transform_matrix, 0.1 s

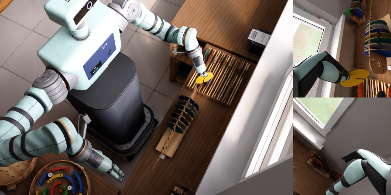R 430 -332 1279, 0 0 -100, 100 0 0, 81, tips 13 -10 103, 18 89 104, 3 90 105. L 453 236 1002, 22 23 -95, -82 57 -5, 0, tips 13 -31 105, 14 -43 105, 6 -37 58. Base. Camera 649 -350 2091, -28 30 -91, 81 58 -7
right matrix: 0.001 1.000 0.001 0.430 1.000 -0.001 -0.002 -0.332 -0.002 0.001 -1.000 1.279; gripper: 0.081; thumb: 0.013 -0.010 0.103; index: 0.018 0.089 0.104; middle: 0.003 0.090 0.105
left matrix: -0.534 -0.817 0.216 0.453 -0.785 0.575 0.232 0.236 -0.313 -0.046 -0.949 1.002; gripper: 0.000; thumb: 0.013 -0.031 0.105; index: 0.014 -0.043 0.105; middle: 0.006 -0.037 0.058
base: 0.000 0.000 0.000

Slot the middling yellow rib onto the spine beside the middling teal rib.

right matrix: 0.000 1.000 0.001 0.430 1.000 0.000 -0.003 -0.332 -0.003 0.001 -1.000 1.279
left matrix: -0.654 -0.711 0.259 0.452 -0.689 0.701 0.185 0.190 -0.313 -0.057 -0.948 1.012; thumb: 0.014 -0.036 0.104
